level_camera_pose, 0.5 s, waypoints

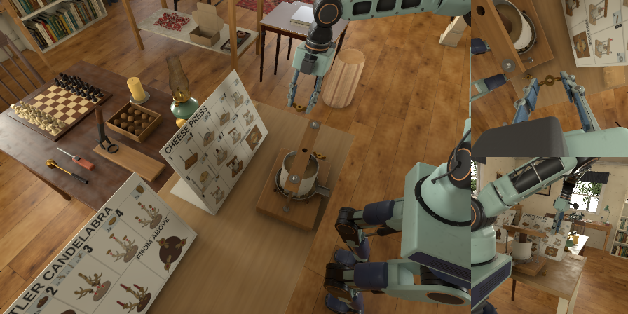R 191 591 647, -8 99 -11, -85 -1 52, 50. Base. Camera 833, -3 80 59, 100 3 0
R548648412492599489415499552050 B500500500

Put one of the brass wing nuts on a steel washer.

R556633393490599489422499563041
